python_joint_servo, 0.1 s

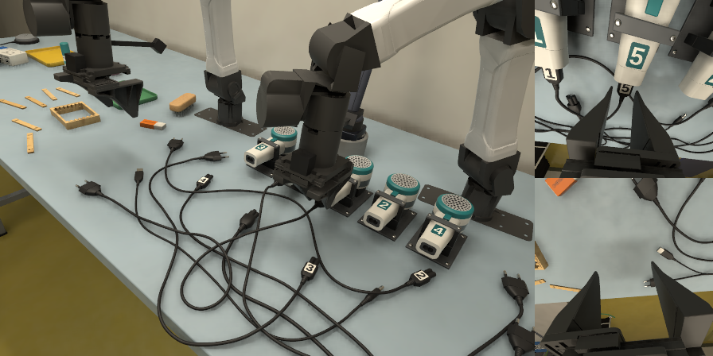R joints -12 7 100 69 89 -11, 331 -362 959, 8 0 -100, 1 100 0, 75. L joints 42 16 102 59 93 38, 281 74 903, 8 0 -100, 8 100 0, 32. Camera 755 257 1269, -71 -44 -55, -56 83 6
right.servo_j([-0.203, 0.115, 1.740, 1.211, 1.557, -0.197])
right.gripper.move(0.075)
left.servo_j([0.739, 0.272, 1.778, 1.032, 1.622, 0.661])
left.gripper.move(0.032)

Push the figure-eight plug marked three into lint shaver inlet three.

left.servo_j([0.726, 0.272, 1.713, 1.083, 1.625, 0.651])
